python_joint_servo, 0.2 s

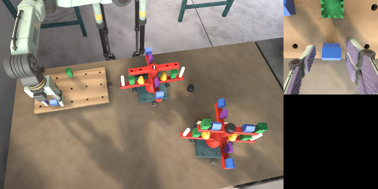R joints 68 106 -90 71 106 -95 1, 745 -319 48, 0 0 -100, -5 100 0, 49. Torso joints 584. Camera 1126 -23 776, -45 8 -89, 13 99 2
arm.servo_j([1.194, 1.853, -1.571, 1.246, 1.842, -1.659, 0.010])
arm.gripper.move(0.049)
torso.move(0.584)

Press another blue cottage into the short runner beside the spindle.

arm.servo_j([1.194, 1.854, -1.570, 1.246, 1.842, -1.659, 0.008])
